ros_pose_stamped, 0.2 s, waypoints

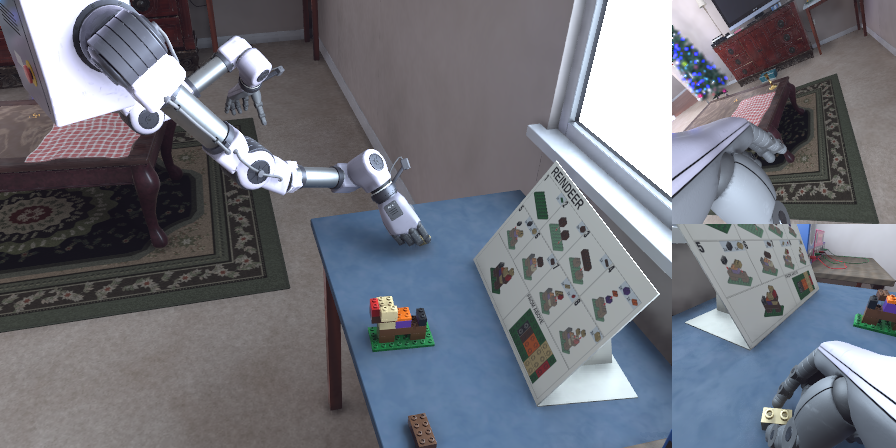R 600 -388 761, 51 -12 -85, -35 -93 -8, 7, tips 15 31 124, 22 61 125, 5 43 74, -11 40 66, -27 38 60. L 520 273 865, 12 1 -99, 4 -100 0, 96, tips 15 12 123, 26 -105 124, 5 -106 125, -16 -106 122, -40 -102 103. Base. Camera -267 -1211 1664, 48 65 -59, 80 -60 -2
right_pose: {position: {x: 0.6000, y: -0.3883, z: 0.7610}, orientation: {x: 0.945, y: -0.182, z: 0.272, w: 0.010}}
right_gripper: {position: 0.0066}
right_thumb: {thumb_x: 0.0153, thumb_y: 0.0307, thumb_z: 0.1244}
right_index: {index_x: 0.0217, index_y: 0.0611, index_z: 0.1254}
right_middle: {middle_x: 0.0050, middle_y: 0.0434, middle_z: 0.0743}
right_ring: {ring_x: -0.0113, ring_y: 0.0400, ring_z: 0.0656}
right_little: {little_x: -0.0270, little_y: 0.0376, little_z: 0.0596}
left_pose: {position: {x: 0.5201, y: 0.2730, z: 0.8647}, orientation: {x: -0.998, y: -0.021, z: -0.063, w: 0.001}}
left_gripper: {position: 0.0960}
left_thumb: {thumb_x: 0.0150, thumb_y: 0.0120, thumb_z: 0.1231}
left_index: {index_x: 0.0259, index_y: -0.1054, index_z: 0.1244}
left_middle: {middle_x: 0.0050, middle_y: -0.1062, middle_z: 0.1253}
left_ring: {ring_x: -0.0161, ring_y: -0.1064, ring_z: 0.1217}
left_little: {little_x: -0.0397, little_y: -0.1021, little_z: 0.1032}
base: {forward: 0.0000, left: 0.0000, turn_left: 0.000}

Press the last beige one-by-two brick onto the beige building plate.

right_pose: {position: {x: 0.5999, y: -0.3882, z: 0.7610}, orientation: {x: 0.945, y: -0.182, z: 0.272, w: 0.010}}
right_gripper: {position: 0.0015}
right_thumb: {thumb_x: 0.0153, thumb_y: 0.0347, thumb_z: 0.1244}
right_index: {index_x: 0.0217, index_y: 0.0571, index_z: 0.1254}
right_middle: {middle_x: 0.0050, middle_y: 0.0435, middle_z: 0.0744}
right_ring: {ring_x: -0.0115, ring_y: 0.0401, ring_z: 0.0654}
right_little: {little_x: -0.0271, little_y: 0.0376, little_z: 0.0597}
base: {forward: 0.0000, left: -0.0001, turn_left: 0.000}
